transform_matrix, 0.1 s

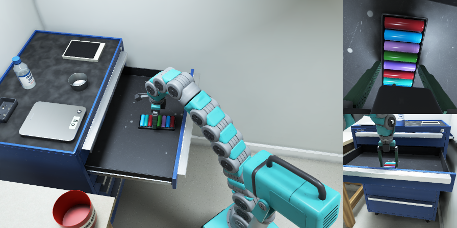R 594 132 790, 6 7 -100, -77 64 0, 75. Camera -169 590 1926, 51 -37 -78, -59 -81 0
matrix: -0.634 -0.771 0.055 0.594 -0.768 0.637 0.066 0.132 -0.086 0.000 -0.996 0.790; gripper: 0.075

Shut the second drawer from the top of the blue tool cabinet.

matrix: -0.632 -0.771 0.078 0.593 -0.767 0.637 0.075 0.130 -0.107 -0.012 -0.994 0.802
